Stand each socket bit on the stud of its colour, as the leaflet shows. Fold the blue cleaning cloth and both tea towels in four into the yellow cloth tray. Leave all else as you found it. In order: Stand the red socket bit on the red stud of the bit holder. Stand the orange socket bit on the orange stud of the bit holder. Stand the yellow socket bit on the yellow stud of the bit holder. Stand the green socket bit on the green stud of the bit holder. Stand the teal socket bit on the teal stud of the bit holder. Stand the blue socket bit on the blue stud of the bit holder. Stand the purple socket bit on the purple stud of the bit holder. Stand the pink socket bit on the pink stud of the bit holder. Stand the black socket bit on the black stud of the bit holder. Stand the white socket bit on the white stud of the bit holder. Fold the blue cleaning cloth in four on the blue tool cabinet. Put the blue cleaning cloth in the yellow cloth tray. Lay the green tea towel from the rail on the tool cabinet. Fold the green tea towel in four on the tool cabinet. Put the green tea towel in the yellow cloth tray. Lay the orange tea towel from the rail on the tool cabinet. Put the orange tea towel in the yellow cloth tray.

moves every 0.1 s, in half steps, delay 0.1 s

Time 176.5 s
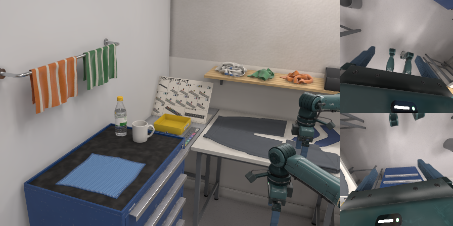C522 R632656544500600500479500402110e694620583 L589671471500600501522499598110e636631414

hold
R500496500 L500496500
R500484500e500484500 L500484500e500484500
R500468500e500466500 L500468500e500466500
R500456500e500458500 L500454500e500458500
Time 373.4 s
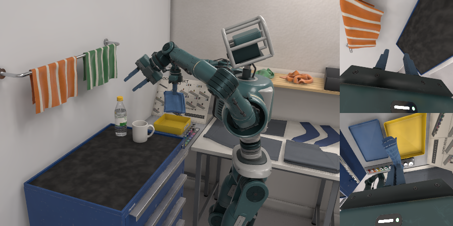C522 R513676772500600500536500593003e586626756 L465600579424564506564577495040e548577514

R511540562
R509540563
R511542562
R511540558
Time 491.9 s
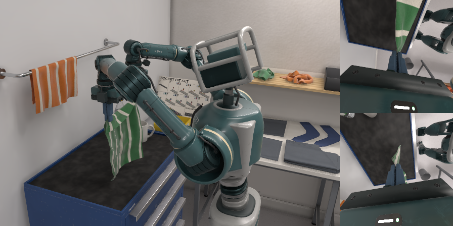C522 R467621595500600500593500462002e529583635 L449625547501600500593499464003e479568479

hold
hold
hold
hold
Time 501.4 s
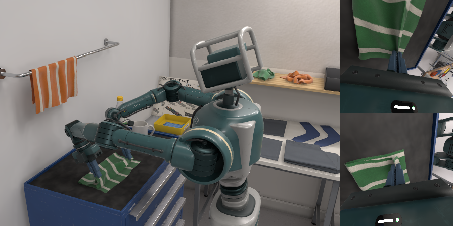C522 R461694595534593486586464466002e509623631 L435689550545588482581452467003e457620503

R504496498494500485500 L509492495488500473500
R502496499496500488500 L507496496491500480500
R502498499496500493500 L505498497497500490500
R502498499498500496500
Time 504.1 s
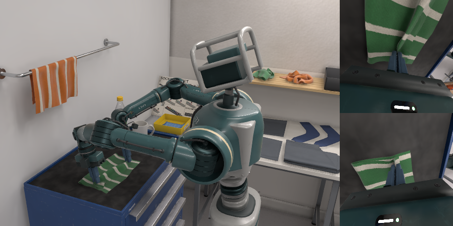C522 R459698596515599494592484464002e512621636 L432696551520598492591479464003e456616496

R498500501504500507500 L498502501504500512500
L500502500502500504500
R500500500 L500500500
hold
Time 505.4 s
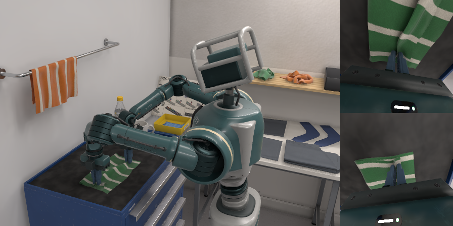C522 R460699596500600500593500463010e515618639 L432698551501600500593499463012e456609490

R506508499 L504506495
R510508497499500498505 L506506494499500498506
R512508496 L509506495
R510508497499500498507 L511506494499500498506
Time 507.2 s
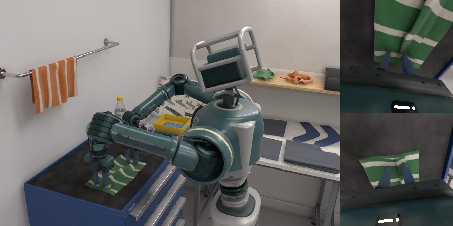C522 R464699594500600500593500463030e517617640 L437697549500600500593500463031e456606487

R513500495 L511500494
R512500493 L511500494
R512500493e499494498 L513500495
R512500493e503490501 L513500495
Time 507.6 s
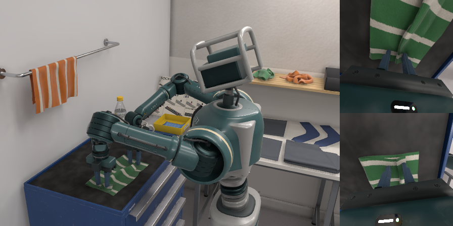C522 R467699593500600500593500463030e518617641 L439697547500600500593500463031e457605485

R511500494 L511500494
L507500496
R502500499
hold
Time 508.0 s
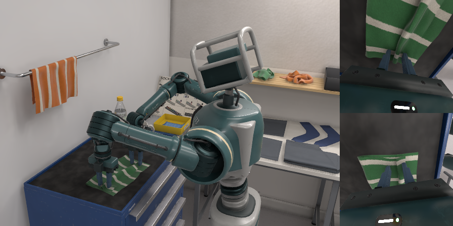C522 R469699592500600500593500463030e518615641 L441697547500600500593500463031e457604484

hold
R500498500
R500496500 L502500499
R502498499 L505500497
R505500497 L508500494
R509500495 L510500493
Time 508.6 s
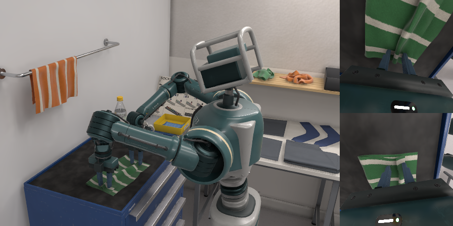C522 R469698592500600500593500463031e518615641 L442697546500600500593500463031e457604484

R511500494 L511500492
R512500493 L514500492
R512500493 L514498492
R511500492 L514498492
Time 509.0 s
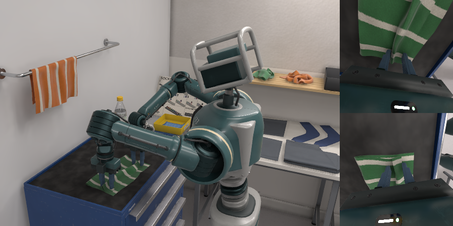C522 R471698591500600500593500463031e519615642 L444697545500600500593500463031e457603483

R511500492 L513500491
R510500493 L511502492
R511500494 L511500494
L507500496
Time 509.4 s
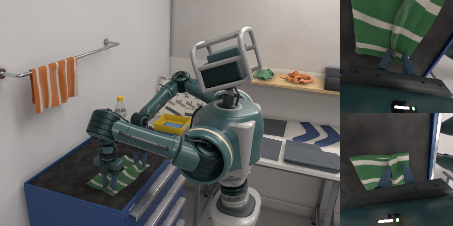C522 R474698589500600500593500463031e519615642 L447697543500600500593500463031e457601481

hold
hold
R504498498 L502496499
R506494494500500500503 L505490497500500500503
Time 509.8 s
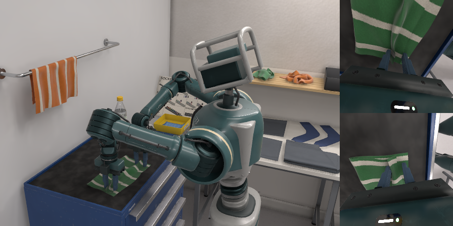C522 R474698589500600500593500463031e519614642 L448697542500600500593500463031e458601481

R508486494 L507484496
R509480495 L506480494
R505478497 L504478495
R504478498 L502476499
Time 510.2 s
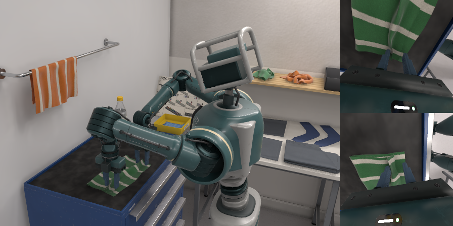C522 R476695588500600500593500463034e520613642 L449693541500600500593500463034e458599479

R502478499 L503476501
R502476499500500500503 L502478499
R502480499 L499482498
R500486500 L499484498500500500503
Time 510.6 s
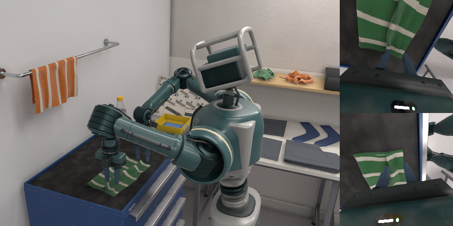C522 R477690587500600500593500463037e521610643 L450688541500600500593500463034e459596477

R496490497499492498500 L497482495501500502500
R493490495500484500500 L495474491
R488486491500476500500 L491458484500500504500
R483482489500470500503 L489448479502500508500
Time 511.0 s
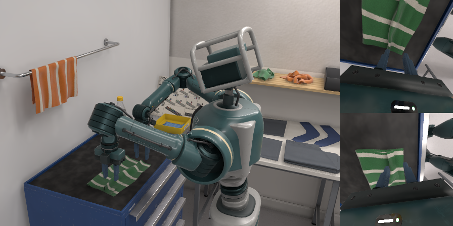C522 R475687587500600500596500471037e521609642 L449683540499600500593501463037e461594475

R483482489500468500500 L486444478504498507500
R483482489500466500500 L486442478504498507503
R484482488500466500500 L486442478502500508500
R484482488500466500500 L488444477501500506500
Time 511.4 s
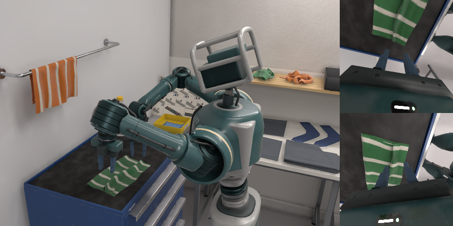C522 R472683584501600500600499496040e518609640 L446670535493600503593508464040e465588466

R482484487500466500500 L487442480503498505500
R482488487500466500503 L483438482502498508500
R482492487500466500500e486496483 L479434486506500515500
R482494487500468500500 L476430493509500520500
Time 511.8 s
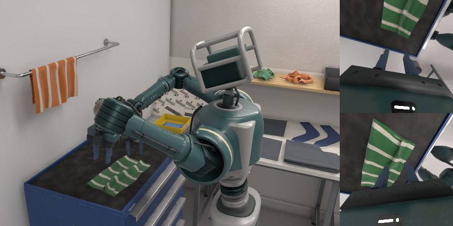C522 R468680581501600500598499522043e516609637 L443657530487599505592514465040e469584459

R479498486498468501500 L472426495509500525500
R478504485498466501500 L471422497511500528500
R479506486501466502500 L471420502511500528500
R479506486501466502503 L471420502511502528500
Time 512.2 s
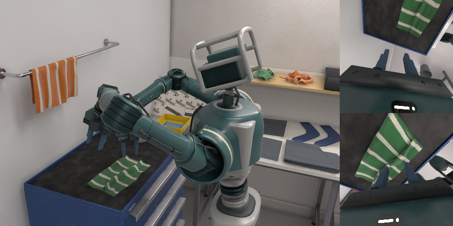C522 R463680578501600500589500546043e513609633 L437640529468594513588535467040e476580452

R479506486500468500500 L470420500511502528500
R480506484500468500500 L469418501511500528500e514498479
R480506484500466500500 L469416501511500528500e511500483
R479506486498466501500 L470418500511500528500
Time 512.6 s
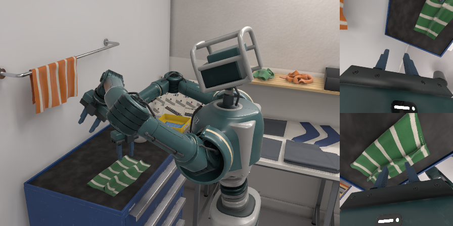C522 R459681575501600500574499567046e509611629 L430622529448583521577555470040e480578447

R479504486498468501500 L473418501511500528500
R479504486500468500500 L473420501511500528500
R483504489500474500500 L478434501508502523500e499508489
R488504491501482502500 L484454500506502515500
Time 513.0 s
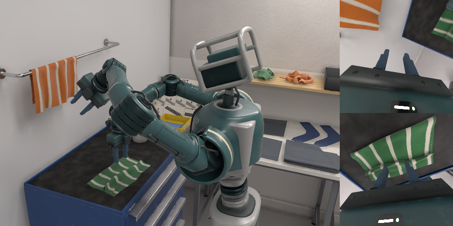C522 R454682572501600500555500584046e506614625 L425604529432569527564573474040e483577444

R493502495501490502500 L490478499504500507500
L498490501
hold
hold
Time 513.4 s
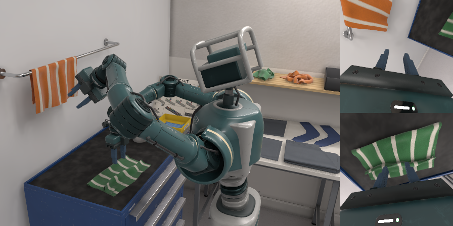C522 R453683571500600500549500587046e505614623 L423599529429565529560576476040e483578443

R501502502500508500500
R503502501500516500500
R504504498500526500500
R504504498500532500497
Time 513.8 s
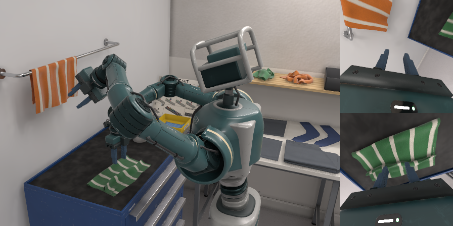C522 R453683571500600500557500582046e505614623 L423599529429565528560576476040e483578443

R505504497500536500500
R506504499500536500500
R504506500500536500500
R504506498500536500500
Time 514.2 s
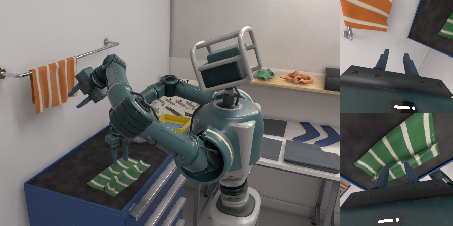C522 R454684571500600500577500564043e505614623 L423599529429565528560576476040e483578443

R505504497500534500500
R505504497500534500497
R504504500500536500500
R504506500500536500497
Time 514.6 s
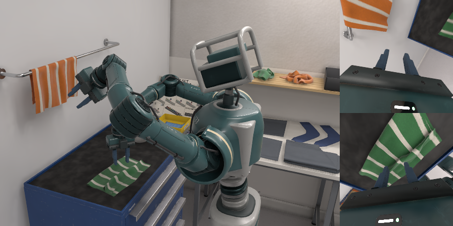C522 R455685570500600500591500541039e505614624 L423599529429565528560576476040e483578443

R504506498500534500500
R504506498500534500500
R505508497499534498500
R504510500499534498500e502492499
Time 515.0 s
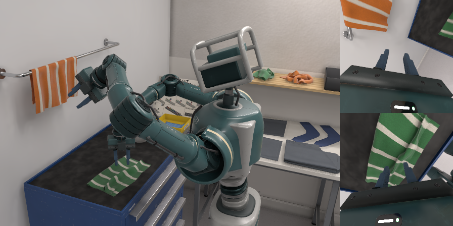C522 R456686570500600500599500515038e505614624 L423600529429565528560576476040e483578443

R504510500500536500500e502492499
R504510498500536500500
R502512499500536500500 L500500500
R503512501500534500497
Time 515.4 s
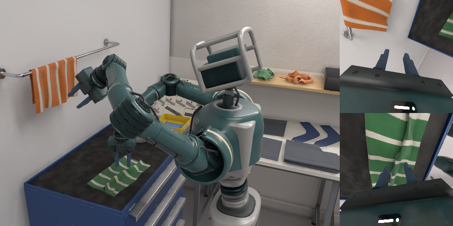C522 R457689570500600499599500487038e505613623 L423599529429565528560576476040e483578443

R504512500500534500497
R504512500500534500500
R502510499500528500500
R502506499500518500500
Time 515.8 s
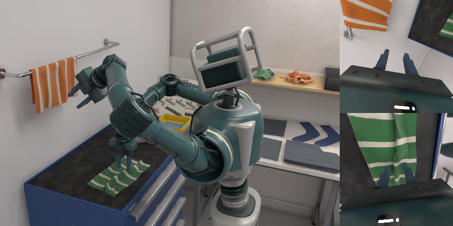C522 R458691570500600500593500462035e505613623 L423600529429565528560576476040e483578443

R502504499500510500500
hold
hold
R500504500
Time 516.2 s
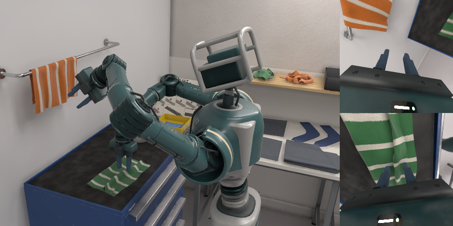C522 R458692569500600499590500456035e505613623 L423600529429565528560576476040e483578443

R500510500
R500518500
R502524499
R502524499
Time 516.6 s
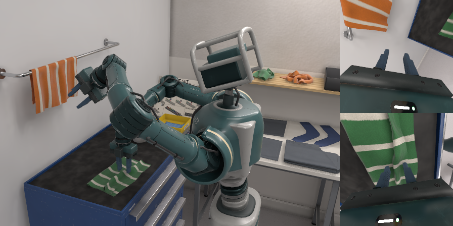C522 R458695569500600499590500456035e505615623 L423600529429565528560576476040e483578443

R502522499502498499500
R502520499
R500514500
R498508501
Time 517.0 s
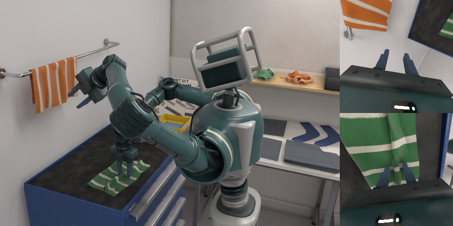C522 R458699569500600500590500457035e504617622 L423600529429565528560576476040e483578443

R500506500
hold
hold
R502506499500500500505
R504506498500500500509
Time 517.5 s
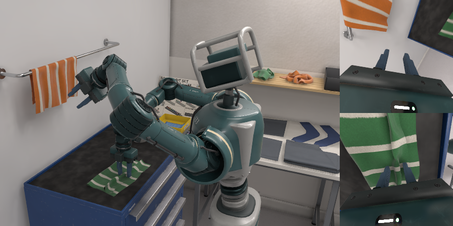C522 R458699569500600500590500457035e504617622 L423600529429565528560576476040e483578443

hold
R504506500499500498504
R506506499
R506506499500500500500
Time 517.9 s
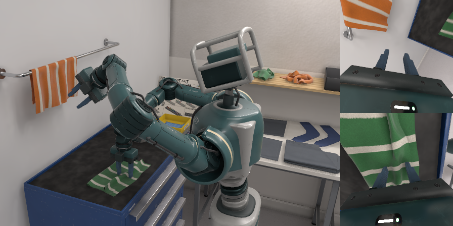C522 R459699569500600500590500457048e504617622 L423600529429565528560576476040e483578443

hold
R504506500
hold
hold
R504506500499500498504
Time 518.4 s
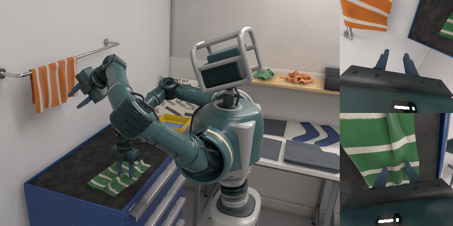C522 R459699569500600500590500457048e504617622 L423600529429565528560576476040e483578443

R506506499499500498507
R506506499
R504506500502500499504
hold
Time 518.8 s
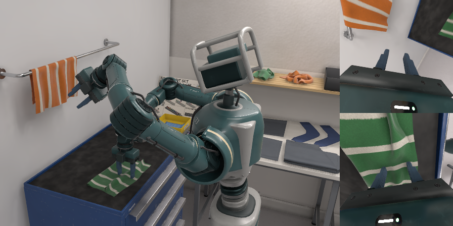C522 R460699568500600499590500457058e504617623 L423600529429565528560576476040e483578443

R504506500
hold
hold
hold
R503496501500498500497
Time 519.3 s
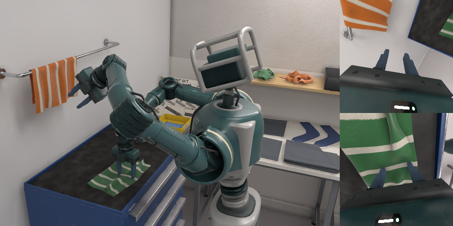C522 R461699568500600500590500457058e504617622 L423600529429565528560576476040e483578443

R503486501500494500500
R498476501500484500500
R496472502500472500500
R495476503500466500500
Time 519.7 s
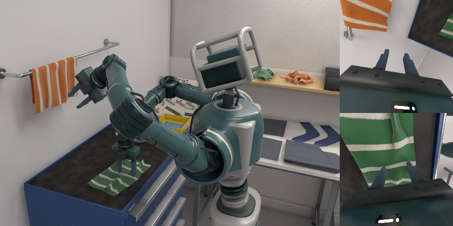C522 R461696568500600500594500465055e505615623 L423600529429565528560576476040e483578443

R495484503500466500497
R494488501500466500500
R494490501500466500500
R494490501500466500500
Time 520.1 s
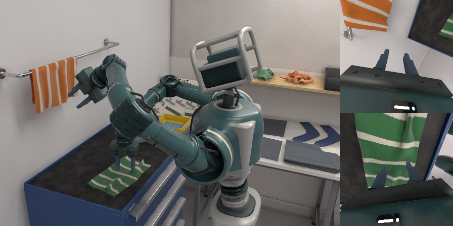C522 R459692569500600500600500491052e505614623 L423600529429565528560576476040e483578443

R495490503500466500500
R495492503498466501500
R495492503498466501497
R495494503500466500500
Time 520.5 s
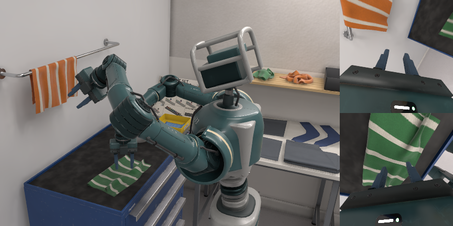C522 R458690569500600499598500517052e505615624 L423600529429565528560576476040e483578443

R496496500500466500500
R496500500500466500500
R496500502500466500500
R496500502500466500496
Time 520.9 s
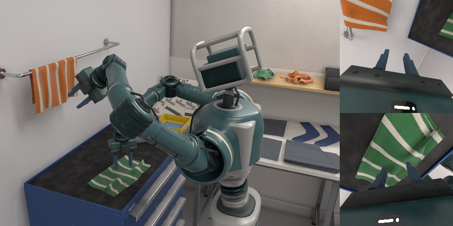C522 R457690570500600500590500543049e505615624 L423600529429565528560576476040e483578443

R495500503500466500500
R496500500500466500500
R496500500500466500500
R496500502500466500500
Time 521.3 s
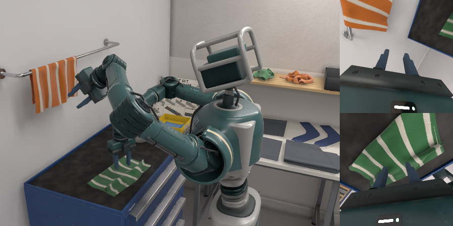C522 R456689570501600500576500565048e505616624 L423600529429565528560576476040e483578443

R496500502500468500500
R495500503498466501497
R495500503498468501497
R496500502501474502500
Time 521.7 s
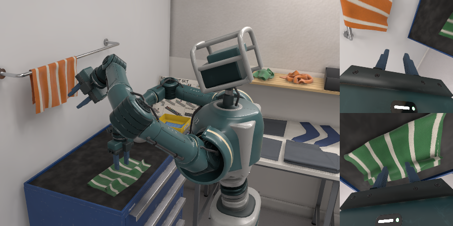C522 R455689570501600499557500582045e505617624 L423600529429565528560576476040e483578443

R497500499501480502500
R499500498500490500500
hold
hold
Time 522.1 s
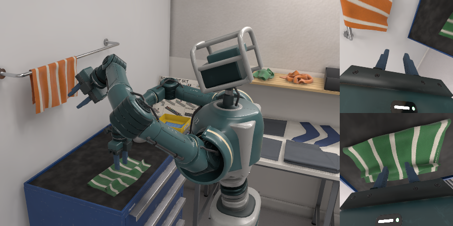C522 R455689570500600500546500589045e505618624 L423600529429565528560576476040e483578443

R500506500500500500500
R500512500500498500500
R500518500
R498522501500498500500
R498524501
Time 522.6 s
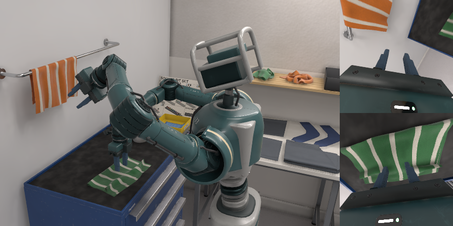C522 R455692570500600500546500589045e505619624 L423600529429565528560576476040e483578443

R498526501500498500500e498504496
R500526500e498504496
R500522500e500510500
R501520502
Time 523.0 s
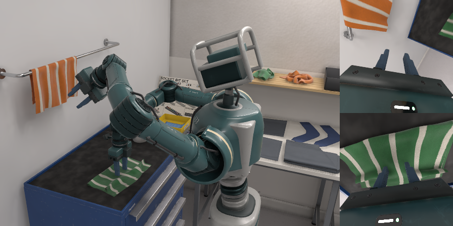C522 R455697570500600500544500590045e504621623 L423600529429565528560576476040e483578443

R498514501
hold
hold
hold
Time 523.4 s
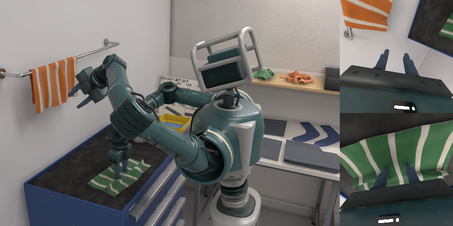C522 R455700571500600500544500590045e504622622 L423599529429565528560576476040e483578443

R500508500500500500497
hold
hold
hold
R500508500500500500497
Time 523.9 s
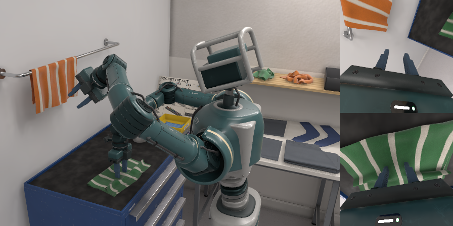C522 R455700571500600500544500590042e504622622 L423600529429565528560576476040e483578443

hold
R501508502500500500497
hold
R503508501499500498497
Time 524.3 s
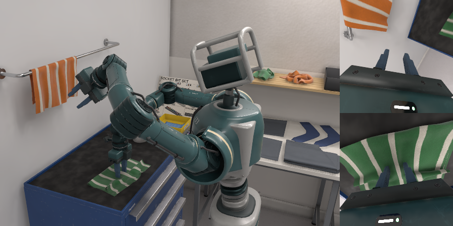C522 R454700571500600500544500590037e504622622 L423600529429565528560576476040e483578443

hold
R500508500500500500497
hold
R502508499499500498497
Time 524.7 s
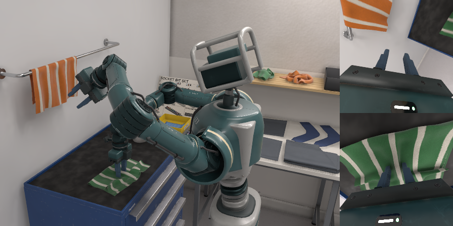C522 R454700571500600500544500590031e504622623 L423600529429565528560576476040e483578443

hold
R502508499500500500497
hold
R501508502499500498497
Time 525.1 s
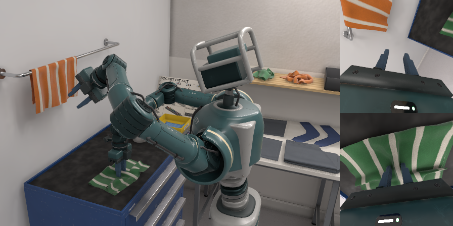C522 R454700571500600500545500590026e504622623 L423600529429565528560576476040e483578443

hold
hold
hold
R501508502500500500497
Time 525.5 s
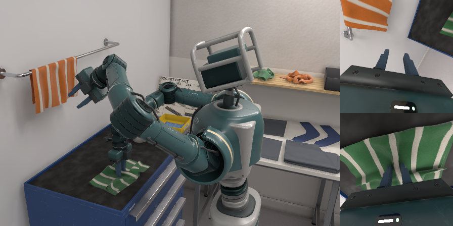C522 R454700571500600500545500590023e504622623 L423599529429565528560576476040e483578443

hold
hold
hold
R502508499500500500496
hold
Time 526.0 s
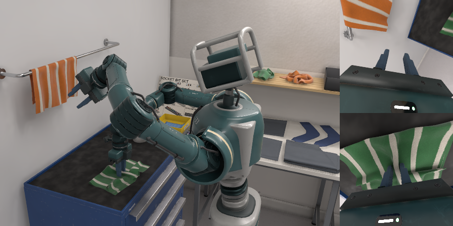C522 R454700571500600500545500590017e504622623 L423599529429565528560576476040e483578443

R502508499499500498497
hold
R501508502500500500497
hold
